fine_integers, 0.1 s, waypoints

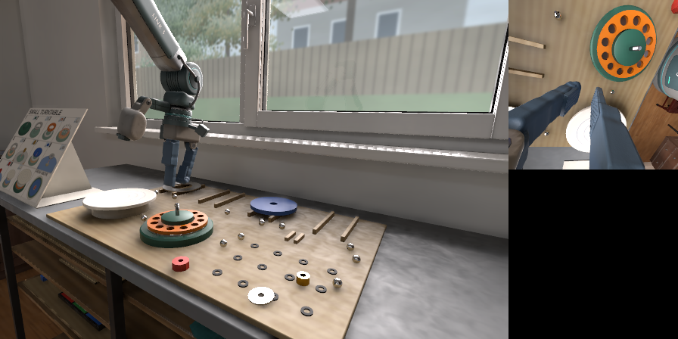R 552 -28 94, -16 5 -99, -94 31 16, 22. Camera 14 -411 251, 94 30 -19, 31 -95 3
55212,-2803,9441,17798,-24587,-1975,2185

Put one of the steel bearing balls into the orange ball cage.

59580,2846,7858,23293,-18379,-2025,2185
